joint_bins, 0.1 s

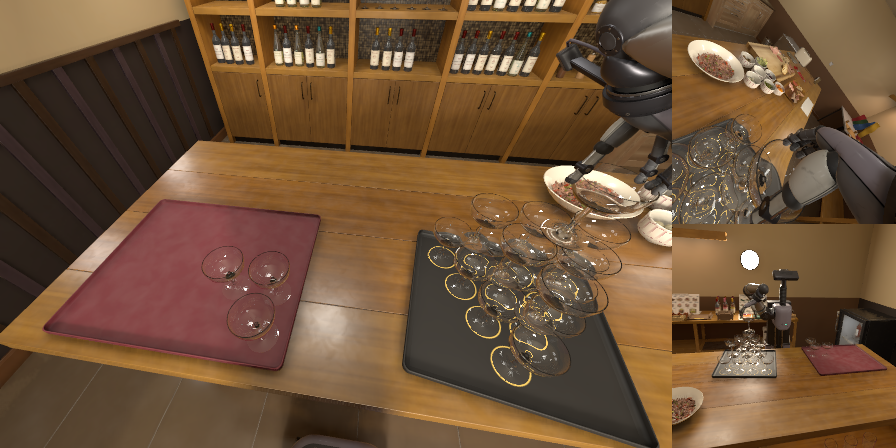R joints 160 35 31 81 -76 -106 102, 468 -327 1286, 0 0 -100, 0 -100 0, 81, tips 7 -8 103, 18 86 104, 3 89 102, -11 87 101. Torso joints 826. Base. Camera 130 8 1500, 68 9 -72, 13 -99 0

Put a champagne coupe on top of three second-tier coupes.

129 128 127 129 127 126 130 212 128 128 128 128 128 128 128 128 128 128 128 128 128 128 128 128
